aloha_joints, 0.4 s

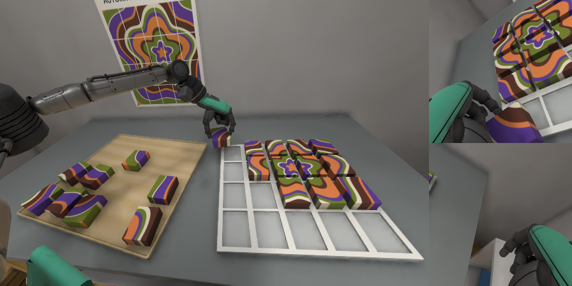R joints 152 91 -107 117 88 -87 27, 451 -380 226, 0 0 -100, 100 0 0, 40, tips 15 9 124, 15 84 125, 6 44 74, -9 40 66, -21 39 60. L joints 122 59 -108 91 119 -58 -31, 574 215 98, -1 1 -100, -54 84 1, 35, tips 15 -12 124, 16 -78 125, 6 -45 62, -10 -43 56, -22 -42 51. Torso joints 184. Base. Head 24 26. Camera 174 37 383, 72 36 -59, 40 -91 -8
[2.132, 1.021, -1.881, 1.596, 2.074, -1.006, -0.548, 0.36, 0.015, -0.012, 0.124, 0.016, -0.078, 0.125, 0.006, -0.045, 0.062, -0.010, -0.043, 0.056, -0.022, -0.042, 0.051, 2.652, 1.583, -1.863, 2.040, 1.542, -1.518, 0.464, 0.42, 0.015, 0.009, 0.124, 0.015, 0.084, 0.125, 0.006, 0.044, 0.074, -0.009, 0.040, 0.066, -0.021, 0.039, 0.060, 0.184, 0.000, 0.000, 0.000, 0.418, 0.454]

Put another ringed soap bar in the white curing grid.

[2.024, 0.902, -1.812, 1.490, 2.172, -1.050, -0.776, 0.20, 0.016, -0.026, 0.123, 0.017, -0.064, 0.123, 0.006, -0.045, 0.063, -0.011, -0.043, 0.056, -0.022, -0.042, 0.051, 2.652, 1.584, -1.863, 2.041, 1.543, -1.518, 0.464, 0.41, 0.015, 0.009, 0.124, 0.015, 0.084, 0.125, 0.006, 0.043, 0.074, -0.009, 0.040, 0.065, -0.021, 0.039, 0.060, 0.184, 0.000, 0.000, 0.000, 0.418, 0.454]
